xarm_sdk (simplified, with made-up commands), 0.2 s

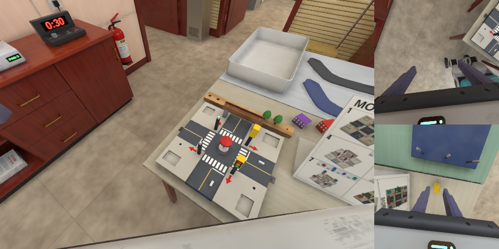R -42 -640 868, 0 1 -100, -78 63 1, 40. L 341 334 1163, 0 0 -100, 0 -100 0, 128. Base. Camera 144 -9 1347, 60 -8 -80, -13 -99 0
right.set_servo_cartesian([-41.8, -640.1, 867.5, 179.7, 0.4, -129.1])
right.set_gripper_position(264)
left.set_servo_cartesian([340.6, 333.8, 1163.4, 180.0, 0.0, 0.1])
left.set_gripper_position(850)
base.move(0.0, 0.0, 0.0)

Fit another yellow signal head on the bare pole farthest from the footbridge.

right.set_servo_cartesian([-42.6, -640.3, 867.3, 179.7, 0.2, -129.1])
left.set_servo_cartesian([340.5, 333.8, 1163.2, 180.0, 0.0, 0.1])
base.move(-0.1, 0.0, 0.0)
